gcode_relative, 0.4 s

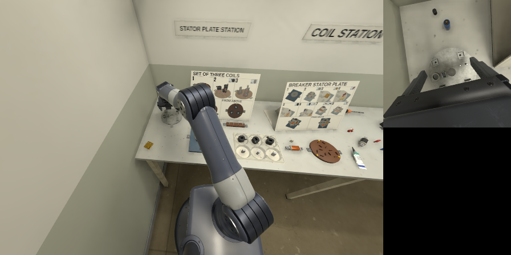R 634 370 914, 35 7 -93, 19 -98 0, 110. Base. Head 6 53. Camera 16 162 1531, 60 6 -80, 10 -100 0

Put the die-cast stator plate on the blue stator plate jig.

G91 G1 X20.0 Y1.5 Z-23.0 A0.3 B0.3 C0.5 S110.0
